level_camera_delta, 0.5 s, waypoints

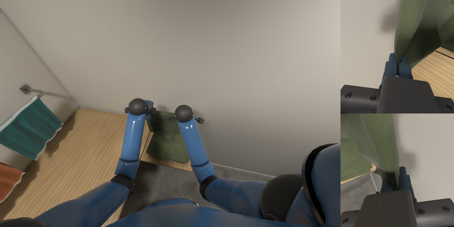R 78 628 470, 10 83 56, 15 -56 81, 11. L -111 610 490, 10 83 55, -14 56 -81, 7. Base. Head -8 52. Camera 1555, 0 79 62, 100 0 0

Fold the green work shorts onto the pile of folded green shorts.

R528505546506502499496 L529506548506502499497 B500500500
